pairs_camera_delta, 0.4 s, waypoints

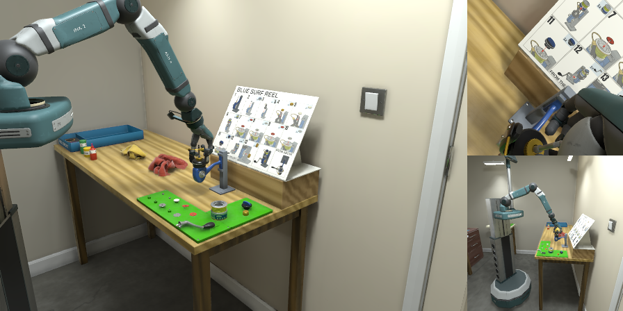R -124 7 1390, -13 98 17, 71 -3 71, 16, tips 17 25 106, 17 69 108, 6 43 74. Base. Camera 1391, 0 -95 -30

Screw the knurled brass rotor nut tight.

position x=-3 y=+10 z=+1 rotation rx=+0.0 ry=+0.1 rz=-0.1 grip=+1 thumb thumb_x=+0 thumb_y=+0 thumb_z=+0 index index_x=+0 index_y=+0 index_z=-1 middle middle_x=+0 middle_y=+0 middle_z=+1 | base forward=+0 left=+0 turn_left=+0.0
